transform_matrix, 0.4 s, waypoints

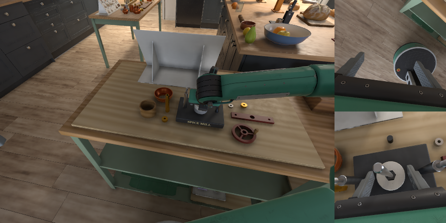R 569 -260 77, 53 -23 -82, -39 -92 0, 72. L 436 419 191, 0 0 -100, 0 -100 0, 110. Base. Camera 133 -16 526, 68 -15 -72, -21 -98 0
right matrix: 0.751 -0.394 0.530 0.569 -0.320 -0.919 -0.231 -0.260 0.578 0.004 -0.816 0.077; gripper: 0.072
left matrix: 1.000 0.000 -0.002 0.436 0.000 -1.000 0.000 0.419 -0.002 0.000 -1.000 0.191; gripper: 0.110
base: 0.000 0.000 0.000

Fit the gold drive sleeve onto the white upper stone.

right matrix: 0.753 -0.394 0.527 0.569 -0.321 -0.919 -0.228 -0.260 0.574 0.003 -0.819 0.091
left matrix: 1.000 0.001 -0.001 0.436 0.001 -1.000 0.001 0.419 -0.001 -0.001 -1.000 0.191
base: 0.000 -0.001 0.001
